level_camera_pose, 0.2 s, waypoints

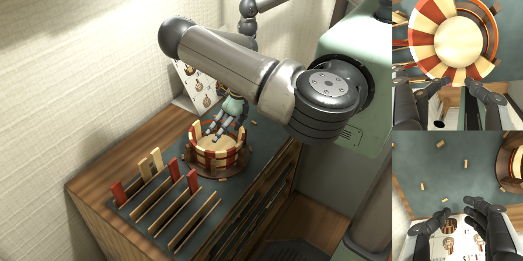R 167 752 1120, 0 100 0, -69 0 -73, 24, tips 0 -22 145, 23 20 146, 0 20 146, -23 20 146. L 90 764 812, -11 99 -7, 80 13 59, 26, tips 0 23 145, 23 -99 132, 0 -21 146, -23 -102 129. Base. Camera 951, -4 68 73, 100 5 0
R542688530500600500431500427024t500500500i500500500m500500500r500500500 L523691453489599493580513559026t500500500i500500500m500500500r500500500 B500500500

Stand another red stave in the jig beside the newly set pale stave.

R542688530500600500431500428024 L513691444494599488544513589026i500497498m500499500r500499499
